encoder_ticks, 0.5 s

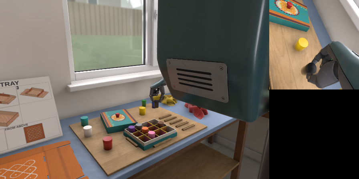R joints 50 57 -57 66 101 -54 -52, 604 -351 85, 0 1 -100, 71 71 1, 13, tips 15 27 124, 15 66 125, 7 44 69, -10 40 61, -21 40 55. Torso joints 704. Base. Camera -124 330 422, 78 -56 -26, -58 -81 -1
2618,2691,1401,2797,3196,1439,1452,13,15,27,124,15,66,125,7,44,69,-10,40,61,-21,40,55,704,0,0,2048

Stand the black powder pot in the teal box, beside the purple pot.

2582,2789,1364,3180,3008,1516,1820,0,15,36,122,16,57,123,7,44,65,-10,41,58,-21,41,52,703,0,0,2048
